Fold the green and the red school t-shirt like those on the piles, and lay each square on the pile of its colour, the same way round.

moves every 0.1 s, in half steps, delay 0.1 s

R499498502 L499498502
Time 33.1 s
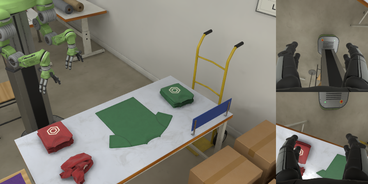C535 R338774665500600500552500585126t518426647i518574647m482574647r482426647e274736701 L368769743500600500448500415126t518574647i518426647m482426647r482574647e315734791

B502501500
L497500501 B506503500
B511505500
B517508500
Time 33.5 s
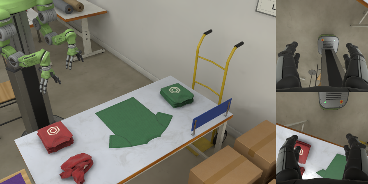C535 R339774665500600500552500585126t518426647i518574647m482574647r482426647e275736701 L369769743500600500448500415126t518574647i518426647m482426647r482574647e316734791

R504502500 B524511500
B530514500
B535516501
B539518501
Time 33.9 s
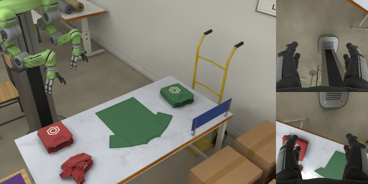C535 R353774663500600500552500585126t518426647i518574647m482574647r482426647e290736699 L383769741500600500448500415126t518574647i518426647m482426647r482574647e330734790

B544520501
B548522500
B552524500
B554525500
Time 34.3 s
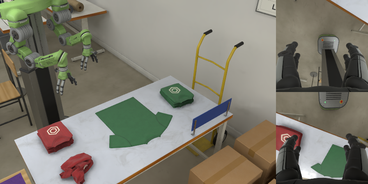C535 R375774661500600500552500585126t518426647i518574647m482574647r482426647e312736697 L405769739500600500448500415126t518574647i518426647m482426647r482574647e352734787

B557526501
B560528501
B562529501
B563529501
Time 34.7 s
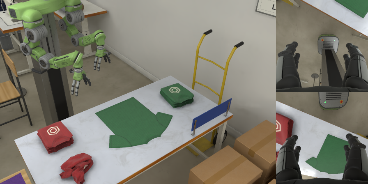C535 R403774658500600500552500585126t518426647i518574647m482574647r482426647e339736694 L433769736500600500448500415126t518574647i518426647m482426647r482574647e380734784

B563529501
B563529500
B562528500
B562528501
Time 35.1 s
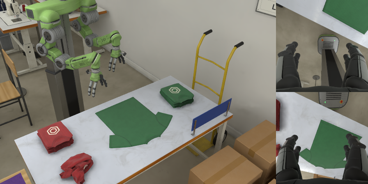C535 R433774655500600500552500586126t518426647i518574647m482574647r482426647e369736690 L462769732500600500448500415126t518574647i518426647m482426647r482574647e409734781

B560527501
B557527501
B554525500
B551524500
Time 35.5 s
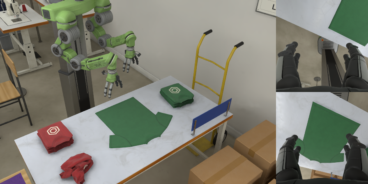C535 R460774652500600500552500586126t518426647i518574647m482574647r482426647e396736687 L489769730500600500448500414126t518574647i518426647m482426647r482574647e436734778

B547522501
B543520501
B539517500
B534515500
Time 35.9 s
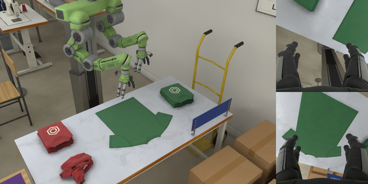C535 R480774650500600500551500586126t518426647i518574647m482574647r482426647e416736685 L510769728500600500448500414126t518574647i518426647m482426647r482574647e456734776

B528513500
B522511500
B517508500
B511505501
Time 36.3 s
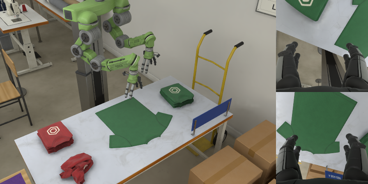C535 R492774648500600500551500586126t518426647i518574647m482574647r482426647e427736684 L521769726500600500448500414126t518574647i518426647m482426647r482574647e467734775

hold
hold
hold
hold
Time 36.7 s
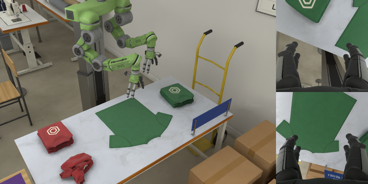C535 R492774648500600500551500586126t518426647i518574647m482574647r482426647e428736684 L522769726500600500449500414126t518574647i518426647m482426647r482574647e468734775

hold
hold
hold
hold
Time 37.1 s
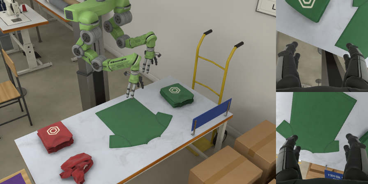C535 R493774648500600500551500586126t518426647i518574647m482574647r482426647e429736683 L522769726500600500449500414126t518574647i518426647m482426647r482574647e468734774

hold
hold
R497500501 L497502501
R499512502e500512500 L499512502e500512500
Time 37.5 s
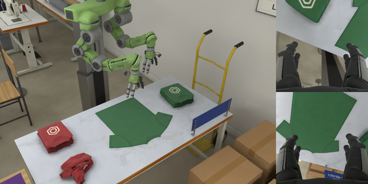C535 R492774648500600500551500586126t518426647i518574647m482574647r482426647e429736683 L522769726500600500449500414126t518574647i518426647m482426647r482574647e468735774

R500528500e500528500 L499528502e500528500
R499544502e500544500 L499542502e500542500
R499552502e500552500 L498552499e500552500
R497550501e500550500 L497550501e500550500
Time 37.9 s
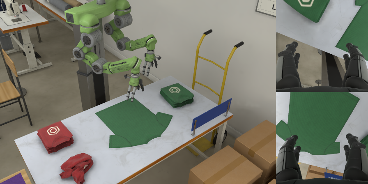C535 R493781648500600500551500586126t518426647i518574647m482574647r482426647e429742683 L522776726500600500449500414126t518574647i518426647m482426647r482574647e468740774

R497546501e500546500 L497548501e500548500
R497544501e500546500 L499544502e500546500
R499544502e500546500 L499544502e500544500
R499538502e500540500 L499538502e500540500
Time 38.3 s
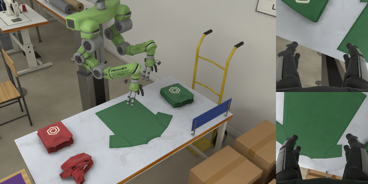C535 R493793648500600500551500586126t518426647i518574647m482574647r482426647e429754683 L522788726500600500449500414126t518574647i518426647m482426647r482574647e468753774

R499528502e503532499 L499528502e503532499
Re503518499 Le503516499
L497502501
hold
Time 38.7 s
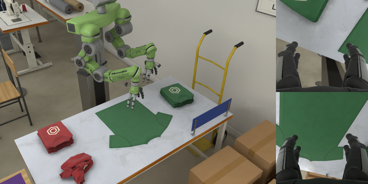C535 R493796648500600500551500586126t518426647i518574647m482574647r482426647e429759683 L522792726500600500449500414126t518574647i518426647m482426647r482574647e469757774

hold
hold
R504500500t500503500i500498500m500498500r500502500 L496500500500492500500t500497500i500503500m500503500r500497500
R512500500t500508500i500492500m500492500r500508500 L489502498500484500500t500492500i500509500m500509500r500491500
R521500501500498500500t500512500i500488500m500488500r500512500 L486504496500474500500t500488500i500512500m500512500r500488500
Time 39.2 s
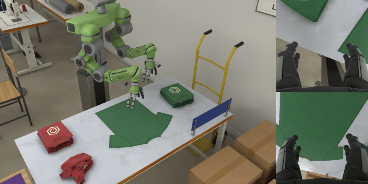C535 R493797648500600500551500586126t518428647i518572647m482572647r482428647e430759683 L522792726500600500452500412126t518572647i518428647m482428647r482572647e468757774

R528502501t500510500i500489500m500489500r500511500 L483504494500466500500t500489500i500511500m500511500r500489500
R532502501t500508500i500489500m500489500r500511500 L480506490500464500500t500492500i500511500m500511500r500489500
R531502503500498500500t500506500i500489500m500489500r500511500 L480508490500464500500t500494500i500511500m500511500r500489500
R529502502t500505500i500489500m500489500r500511500 L482508491500464500500t500495500i500511500m500511500r500489500
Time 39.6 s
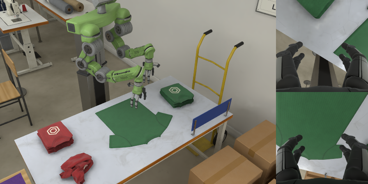C535 R500797648499600500550500586101t518441647i518558647m482558647r482442647e435759681 L518793724500600500474500403100t518559647i518443647m482443647r482557647e468759775

R528504501499498497500t500505500i500489500m500489500r500511500 L481506493500462500500t500495500i500511500m500511500r500489500
R529504502499496497500t500507500i500489500m500489500r500511500 L479508492500462500500t500493500i500511500m500511500r500489500
R529506502t500508500i500489500m500489500r500511500 L479508492500464500500t500492500i500511500m500511500r500489500
R528506501500498500500t500509500i500489500m500489500r500511500 L482508491499464502500t500491500i500512500m500512500r500488500
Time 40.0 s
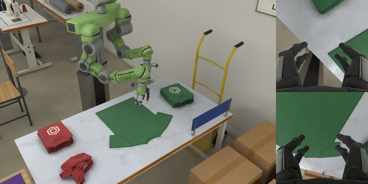C535 R506798649500600500548500587080t518449647i518544647m482544647r482456647e441760679 L514795722500600500502500400079t518551647i518456647m482456647r482544647e467760776

R528506501t500509500i500495500m500495500r500505500 L482510491499464502500t500491500i500505500m500505500r500495500
R528506501t500509500i500495500m500495500r500505500 L482510491498464499500t500491500i500505500m500505500r500495500
R528508501499498497500t500508500i500496500m500496500r500504500 L479510492500462500500t500492500i500504500m500504500r500496500
R528508501t500500499i500498499m500498499r500502499 L479512492500462500500t500498499i500505499m500505499r500495499
